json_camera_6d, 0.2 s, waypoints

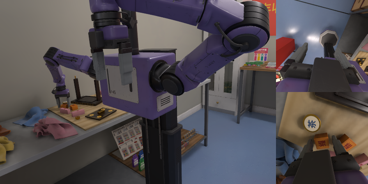R -554 101 1491, 7 96 28, 100 -7 -3, 66. L -64 -38 507, 8 96 28, -71 -14 69, 94. Base. Camera 510, -8 -96 -28
{"right": {"position": [-0.554, 0.101, 1.491], "rotation": [0.011, -0.277, 0.961, 0.997, -0.068, -0.031], "gripper": 0.066}, "left": {"position": [-0.064, -0.038, 0.507], "rotation": [-0.701, 0.250, -0.668, -0.709, -0.145, 0.690], "gripper": 0.094}, "base": [0.000, 0.000, 0.000]}

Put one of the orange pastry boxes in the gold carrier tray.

{"right": {"position": [-0.554, 0.102, 1.491], "rotation": [0.011, -0.278, 0.961, 0.997, -0.068, -0.031], "gripper": 0.026}, "left": {"position": [-0.064, -0.038, 0.507], "rotation": [-0.701, 0.250, -0.668, -0.709, -0.145, 0.690], "gripper": 0.094}, "base": [0.000, 0.000, 0.000]}
